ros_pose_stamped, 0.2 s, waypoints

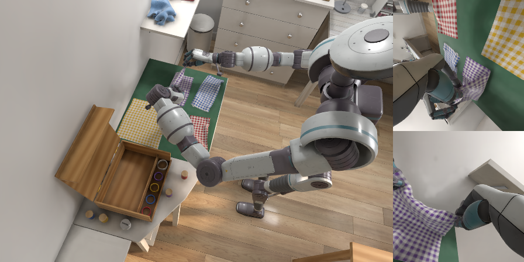R 724 -356 114, 64 4 -76, 76 3 65, 0, tips 20 52 154, 30 67 156, 5 61 154. L 734 -154 111, 34 -84 -43, 88 11 47, 0, tips 18 -47 154, 30 -59 154, 5 -62 155. Base. Camera 440 741 1328, 7 -49 -87, -95 -29 9
right_pose: {position: {x: 0.7241, y: -0.3563, z: 0.1142}, orientation: {x: 0.650, y: 0.678, z: 0.252, w: 0.234}}
right_gripper: {position: 0.0000}
right_thumb: {thumb_x: 0.0197, thumb_y: 0.0524, thumb_z: 0.1539}
right_index: {index_x: 0.0302, index_y: 0.0668, index_z: 0.1558}
right_middle: {middle_x: 0.0054, middle_y: 0.0614, middle_z: 0.1543}
left_pose: {position: {x: 0.7344, y: -0.1538, z: 0.1114}, orientation: {x: 0.644, y: 0.549, z: -0.168, w: 0.506}}
left_gripper: {position: 0.0000}
left_thumb: {thumb_x: 0.0176, thumb_y: -0.0468, thumb_z: 0.1535}
left_index: {index_x: 0.0298, index_y: -0.0594, index_z: 0.1538}
left_middle: {middle_x: 0.0051, middle_y: -0.0619, middle_z: 0.1549}
base: {forward: 0.0000, left: 0.0000, turn_left: 0.000}

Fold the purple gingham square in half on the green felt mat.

right_pose: {position: {x: 0.7400, y: -0.3569, z: 0.1245}, orientation: {x: 0.648, y: 0.674, z: 0.262, w: 0.240}}
right_thumb: {thumb_x: 0.0220, thumb_y: 0.0638, thumb_z: 0.1504}
right_index: {index_x: 0.0295, index_y: 0.0583, index_z: 0.1529}
right_middle: {middle_x: 0.0058, middle_y: 0.0594, middle_z: 0.1531}
left_pose: {position: {x: 0.7462, y: -0.1535, z: 0.1175}, orientation: {x: 0.627, y: 0.566, z: -0.183, w: 0.504}}
left_thumb: {thumb_x: 0.0219, thumb_y: -0.0586, thumb_z: 0.1502}
left_index: {index_x: 0.0290, index_y: -0.0543, index_z: 0.1523}
left_middle: {middle_x: 0.0057, middle_y: -0.0578, middle_z: 0.1530}
base: {forward: 0.0000, left: 0.0001, turn_left: 0.000}
